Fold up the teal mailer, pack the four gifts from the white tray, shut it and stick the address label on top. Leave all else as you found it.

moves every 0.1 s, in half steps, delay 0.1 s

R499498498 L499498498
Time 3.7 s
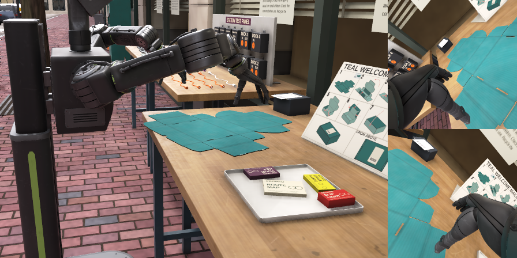C517 R547575576500600500595500532080t513490603i518589604m503590605r489590602l476588586e504526495 L479572648500600500405500468081t513510603i518411604m503410605r489410602l476412586e397533688

R499496498 L499496498
R499486498e501488502 L499486498e502486499
R497472499e501474502 L497472499e502472499
R497454499e501458502 L497454499e500456500
R497440497e500446500 L497440499e502446499
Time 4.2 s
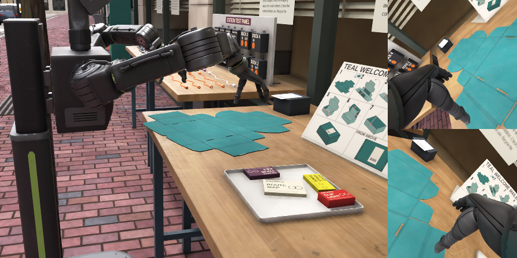C517 R547573577500600500595500532080t513490603i518589604m503590605r489590602l476588586e504525495 L479571648500600500405500468081t513510603i518411604m503410605r489410602l476412586e397531688

R497432497e500440500 L497432499e502440499
R499432498e500438500 L499432498e502436499
R499434498e501440502 L499436498e502438499
R499438498e501442502 L498438496e502440499
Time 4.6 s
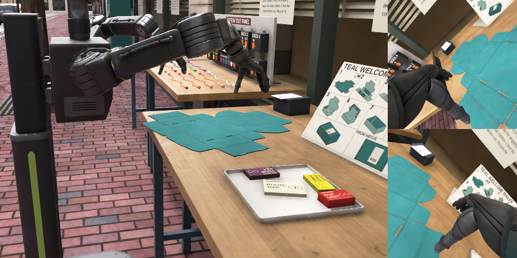C517 R547564576500600500595500532080t513490603i518589604m503590605r489590602l476588586e504516495 L479561648500600500405500468081t513510603i518411604m503410605r489410602l476412586e397523688

R499440498e501444502 L498440496e502442499
R499444498e501446502 L499442498e502444499
R497446499e501448502 L497446499e502446499
R497446499e501448502 L497446499e502446499
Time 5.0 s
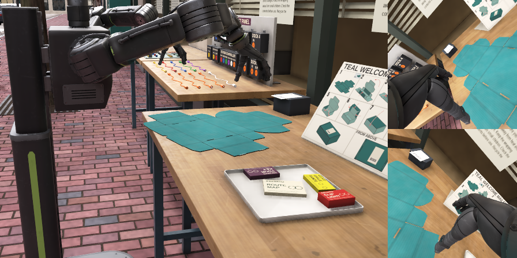C517 R547555576500600500595500532080t513490603i518589604m503590605r489590602l476588586e504507495 L479552648500600500405500468081t513510603i518411604m503410605r489410602l476412586e397514688

R497446499e501448502 L497446499e503446501
R499444498e501444502 L499444498e503444501
R499444498e501444502 L499444498e503442501
R499442498e501444502 L498442496e502440499
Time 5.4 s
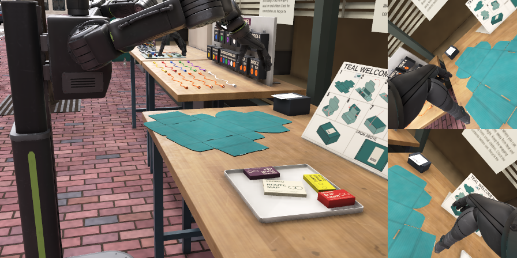C517 R547546577500600500595500532080t513490603i518589604m503590605r489590602l476588586e504499495 L479544648500600500405500468081t513510603i518411604m503410605r489410602l476412586e397505688

R497444499e501446502 L498444496e502442499
R497450497e503450501 L497450497e503446501
R497464497e503458501 L497464499e503456501
hold
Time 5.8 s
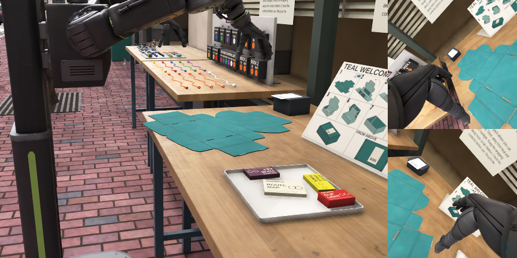C517 R547538577500600500595500532080t513490603i518589604m503590605r489590602l476588586e504490495 L479535648500600500405500468081t513510603i518411604m503410605r489410602l476412586e397497688

R499492498
L499496498
hold
hold
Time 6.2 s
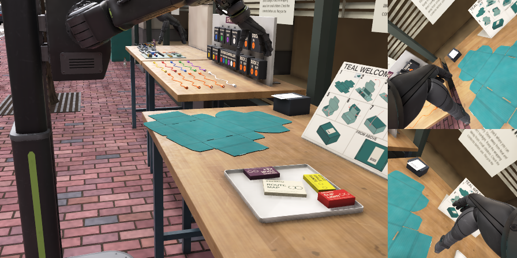C517 R547536577500600500595500532080t513490603i518589604m503590605r489590602l476588586e504487495 L479533648500600500405500468081t513510603i518411604m503410605r489410602l476412586e397493688

hold
B499502499
B494511496
B487525491
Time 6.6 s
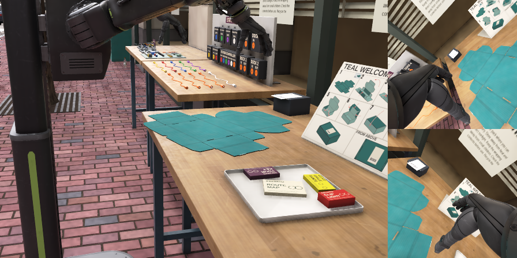C517 R547536576500600500595500532080t513490603i518589604m503590605r489590602l476588586e504487495 L479533648500600500405500468081t513510603i518411604m503410605r489410602l476412586e397493688

B481538487
B477544485
B477543485
B482535487
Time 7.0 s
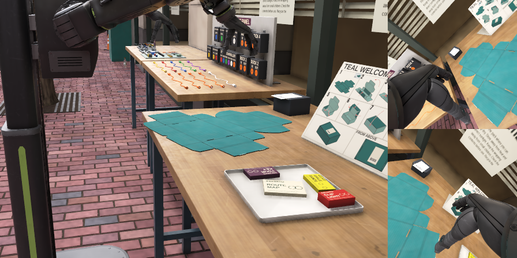C517 R534535584500600500596500528080t513490603i518589604m503590605r489590602l476588586e491486503 L469533658500600500404500472081t513510603i518411604m503410605r489410602l476412586e390494699

R507502490 B490521492
hold
hold
hold
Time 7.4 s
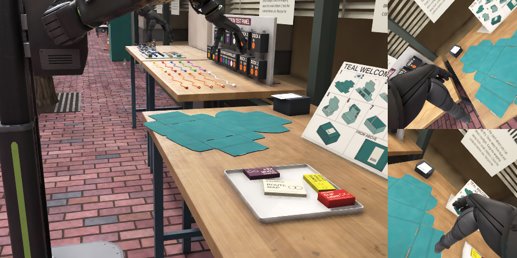C517 R529535587500600500597500526080t513490603i518589604m503590605r489590602l476588586e482487508 L465533663500600500404500474081t513510603i518411604m503410605r489410602l476412586e387492707

hold
hold
hold
hold
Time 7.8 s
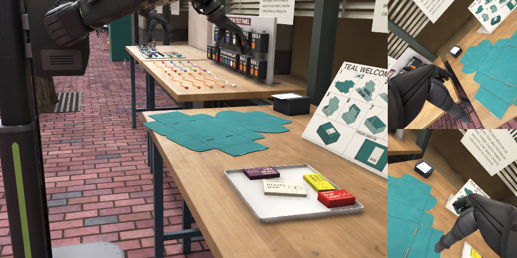C517 R529535587500600500596500526080t513490603i518589604m503590605r489590602l476588586e482487508 L465533662500600500404500474081t513510603i518411604m503410605r489410602l476412586e386493707

hold
hold
hold
hold
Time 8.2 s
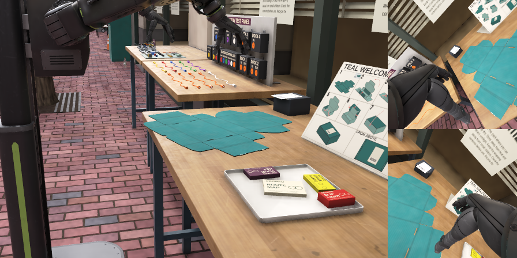C517 R530535586500600500597500526080t513490603i518589604m503590605r489590602l476588586e482487508 L466533662500600500404500474081t513510603i518411604m503410605r489410602l476412586e386493707

hold
hold
hold
Lt515493502i501494498m500497500
Lt540468497i502483491m500486497r499494498l499499499
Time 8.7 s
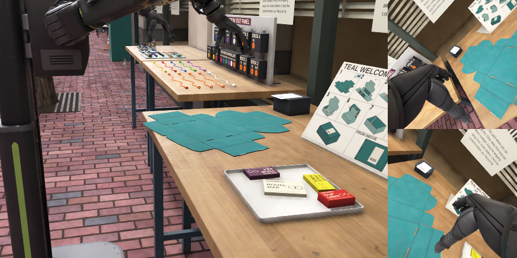C517 R530535587500600500597500526080t513490603i518589604m503590605r489590602l476588586e482487508 L466533662500600500404500474081t513510603i518411604m503410605r489410602l476412586e386493707

Lt550442483i503476485m500473490r498483492l497497498
Lt532425466i504474480m500473488r497478488l494491493
Lt500432462m500476484r497477484l492486487
Lt484456474m500487490r498488491l493488489
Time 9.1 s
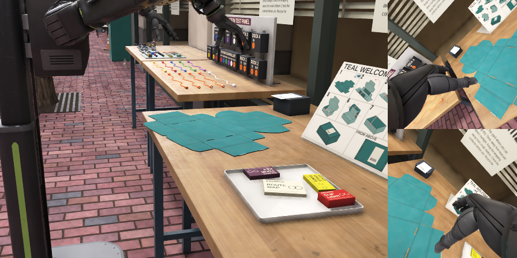C517 R530535587500600500597500526080t513490603i518589604m503590605r489590602l476588586e482487508 L466533662500600500404500474059t566458589i521388591m503386597r488395595l474411585e386493707

Lt484480488m500492493r499492492
Lt491492496i500499499r499496495
Lt494496499i500499499l499497497
Rt515507502i501506498m500503500 Ll499499498
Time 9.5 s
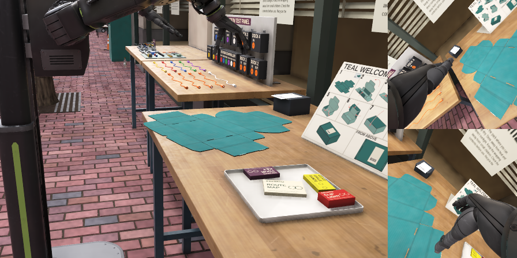C517 R530535587500600500597500526080t513490603i518589604m503590605r489590602l476588586e482487508 L466533662500600500404500474027t550415563i522380582m503371586r486380583l468400576e386493707

Rt540533497i502517491m500513497r499506498l499501499 Lr500499500
Rt550558483i503524485m500523493r498518492l497505497 Ll500499498
Rt532575466i504526480m500529487r497522488l493510492 Ll500497497
Rt500568462m500522487r497523484l492513488
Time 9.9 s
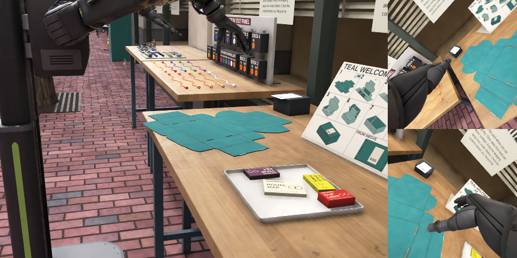C517 R530535587500600500597500526073t551517601i519603597m503602603r489597600l476588586e482487508 L466533662500600500404500474025t547413563i522379581m503371586r485378582l467399574e386493707

Rt484543475m500512490l493512487
Rm500508492r499508492l496507492
Rt490507497i500501499r499504496l498504495
Rt493504499i500501499l499502497
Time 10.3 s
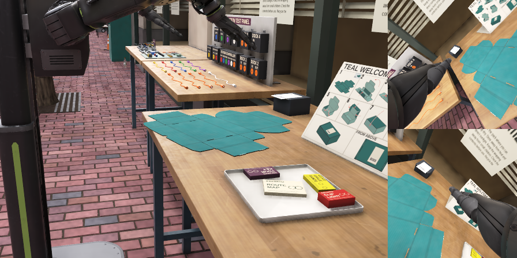C517 R530535587500600500597500526027t553583565i522620582m503625589r486620584l468601575e482487508 L466533662500600500404500474025t547413563i522379581m503371586r485378582l467396571e386493707

L499500498
Rt498501500r500500499 L501504497500502500500
Rt500501499r500501499 L506510495500504500500e512506501
Rr500500499 L511516495498508501500e514512502
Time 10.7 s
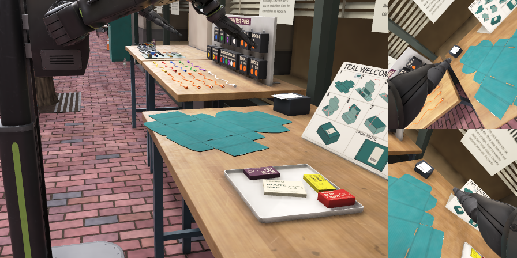C517 R530535587500600500597500526025t547587564i522621581m503628586r485622582l467601575e482487508 L466533662500600500403500474025t547413563i522379581m503371586r485378582l467396571e386493707

Rr500499500 L516524493497510499500e518522505
Rr500499501 L521532493497512499500e520528506
L525540493497512497500e523538507
L527548492497514497500e525542506
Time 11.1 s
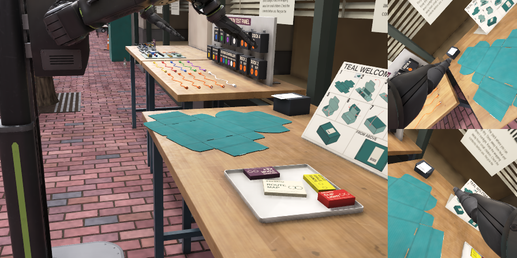C517 R530535586500600500597500526025t547587563i522621581m503628586r485621582l467601575e482487508 L468536661500600499402499478025t547413563i522379581m503371586r485378582l467396571e388496707

L528554494495516498500e521550508
L526562495495516498500e519554507
L524568500495516498500e512562508
L521574503497514497500e511562504
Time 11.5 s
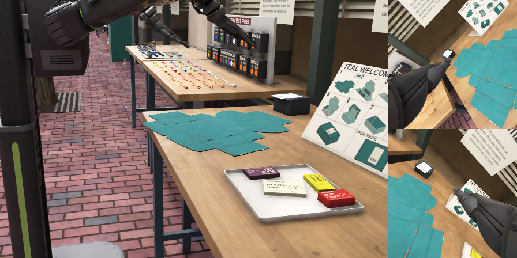C517 R530535587500600500597500526025t547587562i522621581m503628586r485622582l467601574e482487508 L473544660500600496401499486025t547413563i522379581m503371586r485378582l467396571e392503709

L517578508497512497500e504564505
Re501502502 L513584509497510497500e496566502
L507584515498510496500e490568498
L501586517e486564498
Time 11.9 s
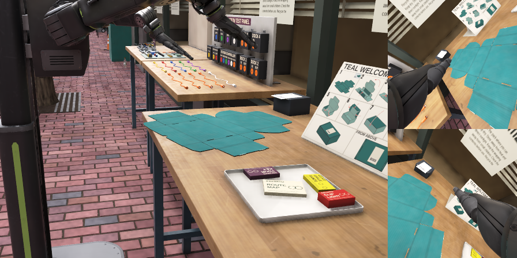C517 R530535587500600500597500526025t547587562i522621581m503628586r485622582l467601574e482487508 L476556661501600494400500494025t547413563i522379581m503371586r485378582l467396571e393513709

L495588522502506499500e479554498
L489586525502506499500e476552496
L483582525504506500500e473546495
L481576526506504499500e472540495
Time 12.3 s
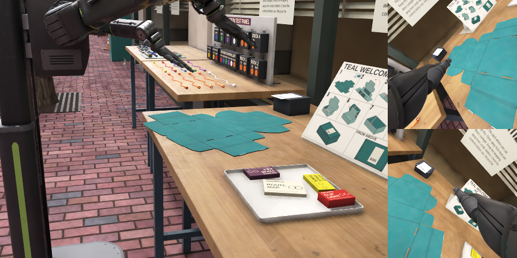C517 R530535587500600500597500526025t547587562i522621581m503628586r485622582l467601574e482487508 L477570664501600494400501498025t547413563i522379581m503371586r485378582l467396571e390522709

L477568526507504501500e475534494
L478560523e478526495
L479550521505502502500e479520497
L481542517505502502500e483518497
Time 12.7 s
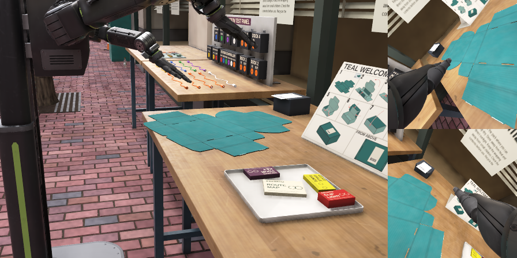C517 R530535587500600500597500526025t547587562i522621581m503628586r485622582l467601574e482487508 L474581669501600497400501500025t547413563i522379581m503371586r485378582l467396571e385527708

L483530512e488512497
L488520508e492510497
hold
L496504502502500499500
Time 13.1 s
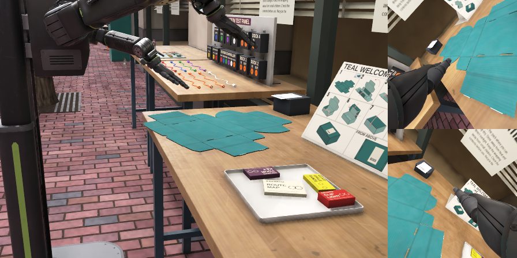C517 R530535587500600500597500526025t547587562i522621581m503628586r485622582l467601574e482487508 L471587671500600499400500501025t547413563i522379581m503371586r485378582l467396571e383529708

L499500498
hold
hold
hold
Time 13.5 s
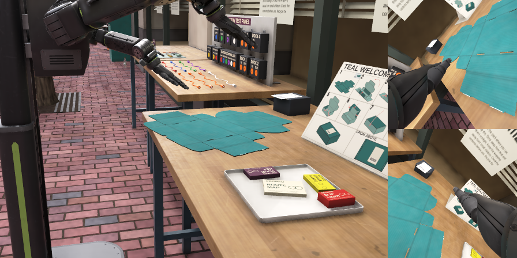C517 R530535587500600500597500526025t547587562i522621581m503628586r485622582l467601574e482487508 L471587672500600500400500501025t547413563i522379581m503371586r485378582l467396571e382529708

hold
hold
L497498497
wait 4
R496500502503502503500
R491506509510504508500
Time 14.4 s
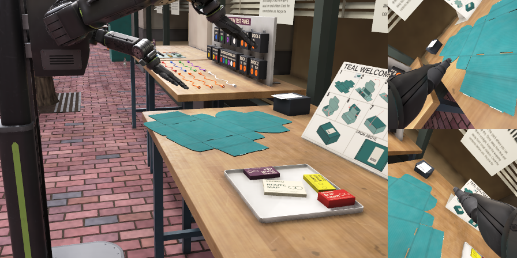C517 R530535587500600500597500526025t547587562i522621581m503628586r485622582l467601574e482487508 L471587672500600500400500501025t547413563i522379581m503371586r485378582l467396571e382529708

R482512524522510519500
R472518539535516533500
R463520554548526548500e512530508
R455518571562534564500e515538509
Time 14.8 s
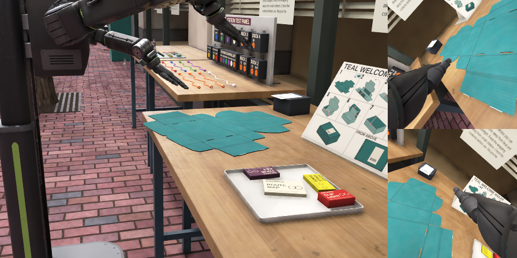C517 R527537591489599512597508521025t547587562i522621581m503628586r485622582l467601574e483488508 L471587672500600500400500501025t547413563i522379581m503371586r485378582l467396571e382529708

R449510585573546579500e517544512
R447498597581556597500e518556511
R456480601590568615500e518566511
R471458601594580635500
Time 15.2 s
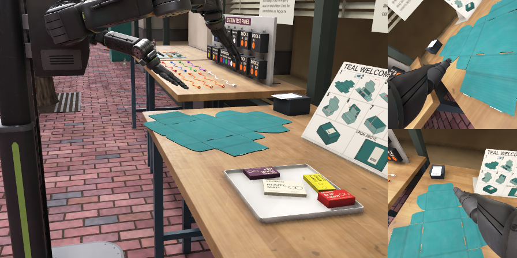C517 R518538606460575553590543508025t547587562i522621581m503628586r485622582l467601574e485495510 L471587672500600500400500501025t547413563i522379581m503371586r485378582l467396571e382529708

R498438593596590654500
R532424575597596674500
R564420554596596687500e509594509
R586418534593584690500e503590512
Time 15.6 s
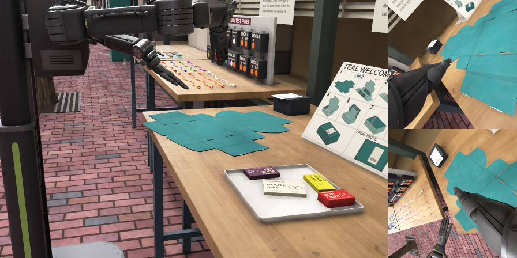C517 R518527622465500594535593513025t547587562i522621581m503628586r485622582l467601574e488507511 L471587672500600500400500501025t547413563i522379581m503371586r485378582l467396571e382529708

R599424514590572683500e503576516
R608438497587562678500e499576518
R619464481585556677500e498572519
R627498466582552680500e496570520
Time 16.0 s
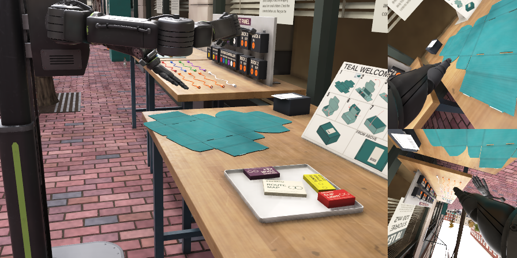C517 R535514625531451581460571558025t547587562i522621581m503628586r485622582l467601574e488519513 L471587671500600500400500501025t547413563i522379581m503371586r485378582l467396571e382529708

R629538455577546685500e491572519
R622578449574542686500e489574520
R602612449572536687500e487572519
R579638455568530684500
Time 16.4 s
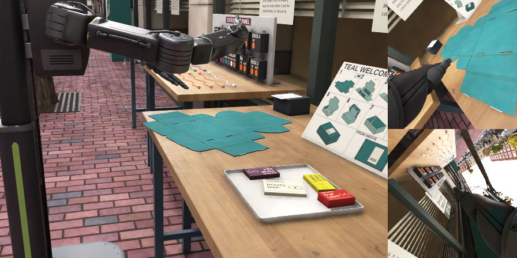C517 R557520618585484550448487585025t547587562i522621581m503628586r485622582l467601574e487529516 L471587672500600500400500501025t547413563i522379581m503371586r485378582l467396571e382529708

R549658467555528679500
R513666485528524667500e488546527
R485664482500518649500e494530525
R473662442474512626500e493520503
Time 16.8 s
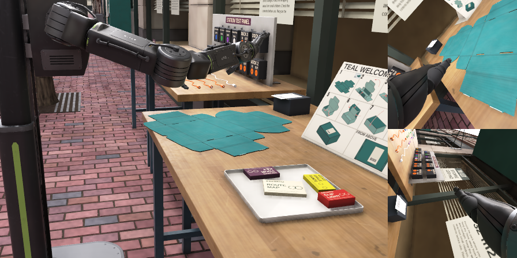C517 R565546613575553541502437578025t547587562i522621581m503628586r485622582l467601574e485538518 L471587671500600500400500501025t547413563i522379581m503371586r485378582l467396571e382529708

R479658371456508601500e490510467
R484650310447506581500e484504437
R482628277447502568500e482498422
R471604282454496558500e481496425
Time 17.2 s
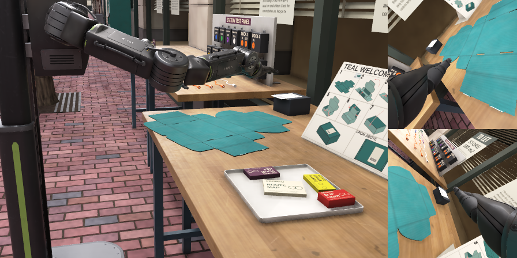C517 R561572594535591522535466587025t547587562i522621581m503628586r485622582l467601574e484541516 L471587672500600500400500501025t547413563i522379581m503371586r485378582l467396571e382529708

R462576306463494550500e481496434
R458554341473492541500 L497498499
R461536375480492533500
R469522407487494525500
